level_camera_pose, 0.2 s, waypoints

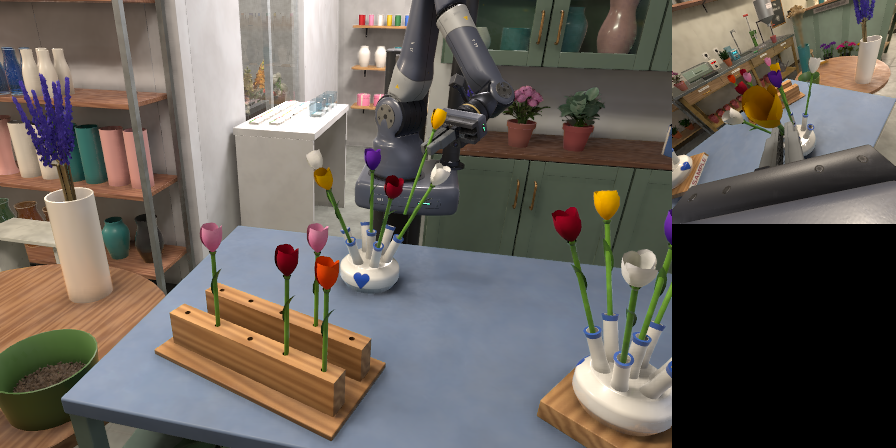R 199 251 964, -73 37 -58, -62 1 78, 6. Base. Camera 516, 1 41 91, 100 -2 0
R550563491427537442438501578006 B500500500

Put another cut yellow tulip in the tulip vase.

R548563490427537442438501578007
